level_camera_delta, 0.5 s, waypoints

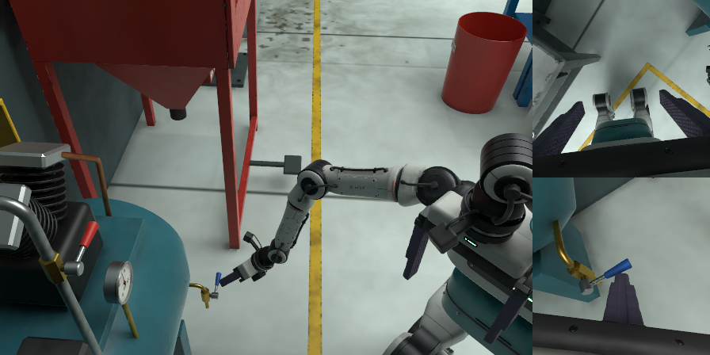R -138 1331 919, -68 73 8, 52 40 75, 0. L 268 615 393, 0 100 0, -65 0 76, 128. Camera 1596, 0 68 73, 100 0 0

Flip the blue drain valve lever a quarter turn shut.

R495488501501500505500 L502499499500500500500
